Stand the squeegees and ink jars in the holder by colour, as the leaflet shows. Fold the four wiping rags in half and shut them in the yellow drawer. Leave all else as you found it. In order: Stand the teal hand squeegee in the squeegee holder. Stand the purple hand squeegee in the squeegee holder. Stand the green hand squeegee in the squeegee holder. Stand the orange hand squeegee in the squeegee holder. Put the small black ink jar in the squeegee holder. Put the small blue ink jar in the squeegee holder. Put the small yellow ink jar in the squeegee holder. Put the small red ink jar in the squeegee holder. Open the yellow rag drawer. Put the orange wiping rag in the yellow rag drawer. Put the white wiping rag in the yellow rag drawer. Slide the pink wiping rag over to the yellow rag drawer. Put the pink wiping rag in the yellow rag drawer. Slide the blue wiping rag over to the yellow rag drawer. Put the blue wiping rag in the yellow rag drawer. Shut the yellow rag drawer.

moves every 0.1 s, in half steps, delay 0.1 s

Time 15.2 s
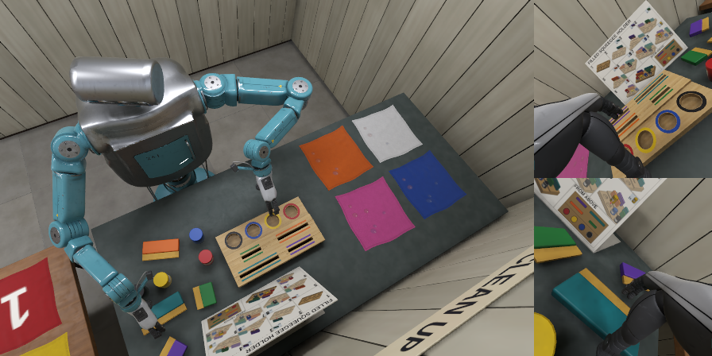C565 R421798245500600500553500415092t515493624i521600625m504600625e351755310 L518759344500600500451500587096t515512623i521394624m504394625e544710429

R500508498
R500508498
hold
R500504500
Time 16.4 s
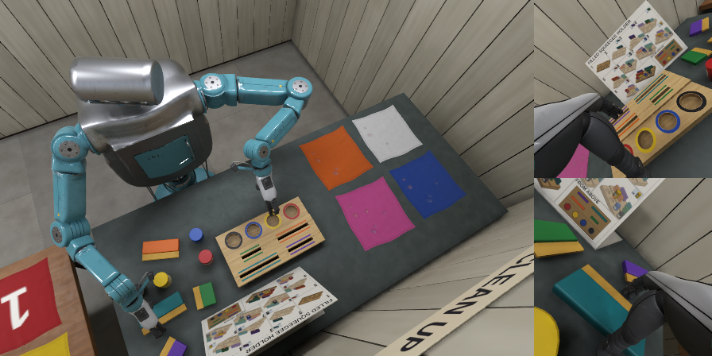C565 R421801245500600499553500415092t515493624i521600625m504601625e352756311 L518759344500600500451500587096t515512623i521394624m504394625e544710429

R500508500502500500500
R500500500500500500500
hold
hold
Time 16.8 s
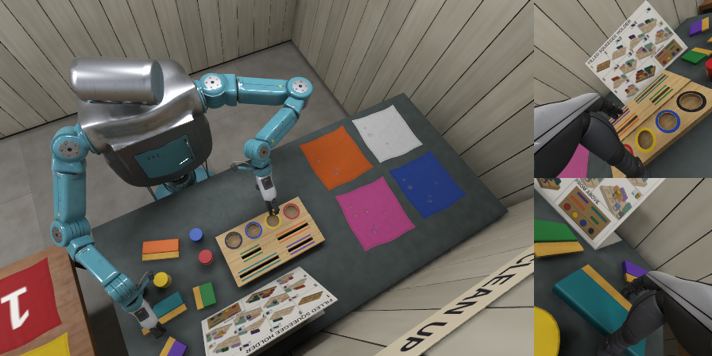C565 R422801245500600499553499415092t515493624i521600625m504600625e352756311 L518759344500600500451500587096t515512623i521394624m504394625e544710429

R500500500502500500500
hold
hold
R500500502
Rt500503500i500497500m500497500
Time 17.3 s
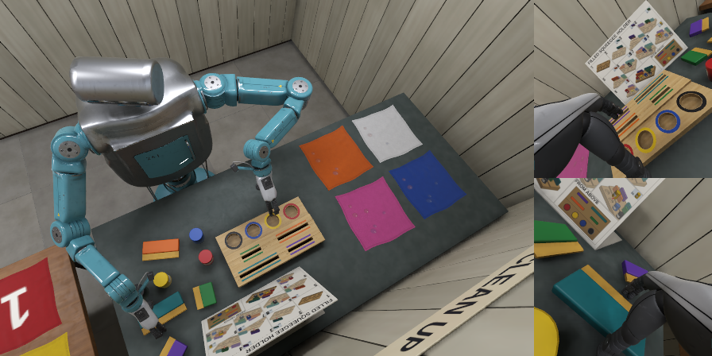C565 R422801245500600500553499415092t515493624i521600625m504600625e352756311 L518759344500600500451500587096t515512623i521394624m504394625e544710429

R498498500t500505500i500495500m500495500
Rt500505500i500495500m500495500
Rt500504500i500495500m500495500
Rt500504500i500495500m500495500
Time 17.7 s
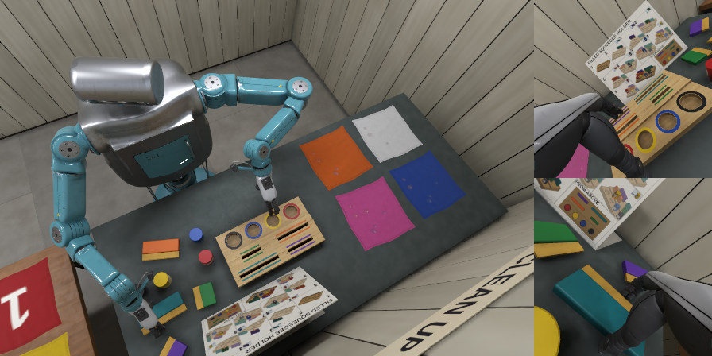C565 R421801245500600500553500415082t515498625i521595625m504596625e351756311 L518759344500600500451500587096t515512623i521394624m504394625e544710429

Rt500504500i500495500m500495500
Rt500504500i500495500m500495500
Rt500504500i500495500m500495500
Rt500499500i500499500m500495500
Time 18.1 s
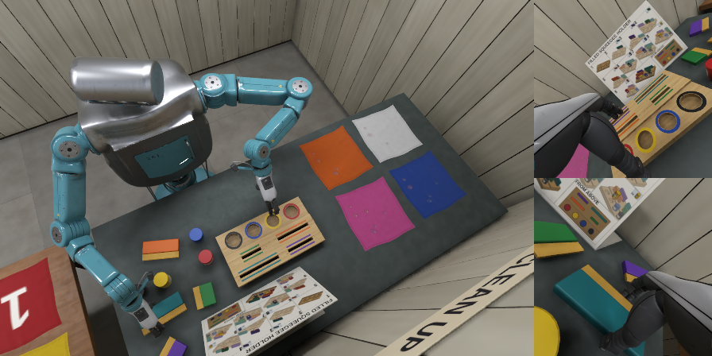C565 R421801245500600500553500415072t515502624i521589625m504589625e351756311 L518759344500600500451500587096t515512623i521394624m504394625e544710429

Rt500501500m500499500
Rt500511500i500493500m500498500
Rt501523500i500486500m500495500
Rt501529498i500482499m500492499
Rm500491499
Rt501528498i499481499m500490499
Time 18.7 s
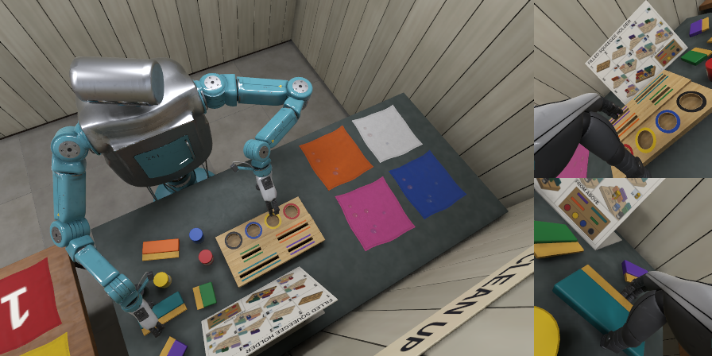C565 R421801245500600500553500415069t515505625i521588625m504588625e351756311 L518759344500600500451500587096t515512623i521394624m504394625e544710429

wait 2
R500498500 L498500498t500498501i500502501m500501500
R500494500 L495498497500502500500t500493502i500504501m500503500
R500482500 L493496495500506500500t500499500i500501500m500501500
R500470500 L491496493500508500500t500491502i500506502m500506500
R500454500 L486494490500512500500t499500500i500501500m500503500
